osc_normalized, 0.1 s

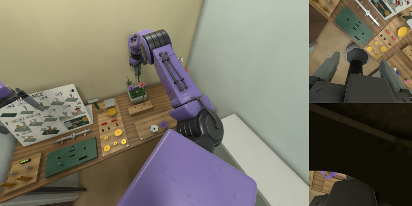R 587 -549 220, 8 0 -100, -3 -100 0, 13. L 565 37 404, 0 0 -100, 0 -100 0, 94. Base. Head -55 52. Camera 93 -62 730, 35 -50 -79, -82 -57 0

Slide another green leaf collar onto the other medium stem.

[-0.004, -0.003, -0.029, 0.000, 0.000, 0.000, 0.84, 0.000, 0.000, 0.000, 0.000, 0.000, 0.000, -1.00, 0.000, 0.000, 0.000, 0.000, 0.000]
